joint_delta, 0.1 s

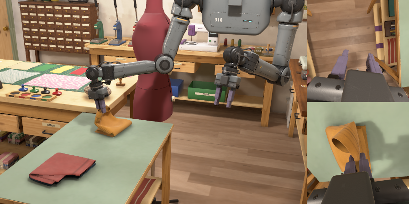R joints 11 10 66 75 3 -99 -62, 261 -623 101, 3 21 -98, -13 -97 -21, 12. L joints 1 0 -31 117 -27 -99 40, 403 9 269, 33 -10 -94, -29 -96 0, 44. Torso joints 753. Base. Camera 1841 147 795, -90 -28 -35, -30 95 1

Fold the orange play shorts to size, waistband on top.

R510524510443495521494495 B500500500
